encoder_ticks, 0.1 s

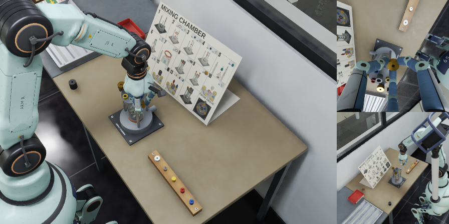R joints -3 5 123 -2 42 -166, 358 18 214, 1 -1 -100, -98 17 -1, 22, tips 0 -18 146, 17 9 146, -16 9 146. Torso joints 219. Base. Camera -9 -684 1235, 33 49 -81, 82 -57 -1
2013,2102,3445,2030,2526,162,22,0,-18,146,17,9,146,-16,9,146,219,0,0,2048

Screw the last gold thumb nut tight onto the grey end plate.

1954,2108,3437,2021,2537,155,7,0,-10,143,7,3,141,-7,3,141,219,0,0,2048
